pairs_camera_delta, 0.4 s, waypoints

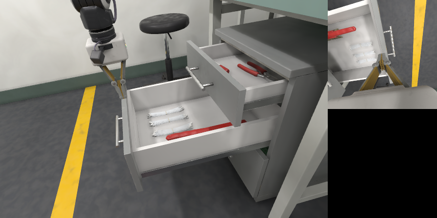R -133 -52 617, 13 75 65, -97 23 -8, 0. Camera 510, -12 -80 -59

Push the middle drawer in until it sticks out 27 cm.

position x=-104 y=+47 z=+9 rotation rx=-0.1 ry=-0.5 rz=+0.7
